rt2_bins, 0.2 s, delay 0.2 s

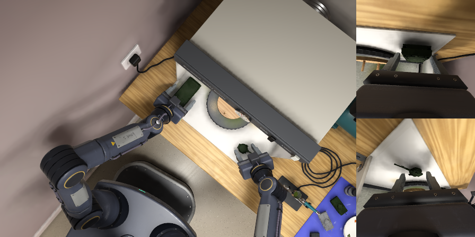R 522 -205 31, 37 44 -82, -76 65 0, 56. L 590 96 28, 75 -15 -65, 20 98 0, 82. Camera 423 17 1190, 7 4 -100, 49 -87 0

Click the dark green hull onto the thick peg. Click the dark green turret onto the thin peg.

0 129 129 126 128 128 128 126 130 128 127 128 128 128 65
